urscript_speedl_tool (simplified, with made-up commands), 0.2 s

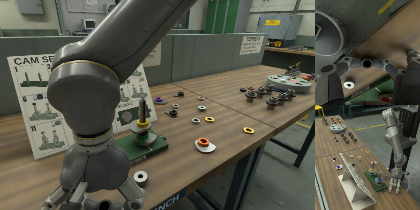R -101 354 232, -2 100 0, -99 -2 13, 26, tips 0 -27 157, 30 110 168, 0 22 160, -30 112 168. Camera 362, 1 43 90, 100 -3 0

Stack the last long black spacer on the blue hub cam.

speedl(in_tool([-0.004, 0.003, -0.021, 0.00, 0.00, 0.00]), a=5)
rq_move(237)
set_thumb([0.000, 0.000, 0.000])
set_index([0.000, -0.019, 0.013])
set_middle([0.000, -0.006, -0.006])
set_ring([0.000, -0.005, 0.003])
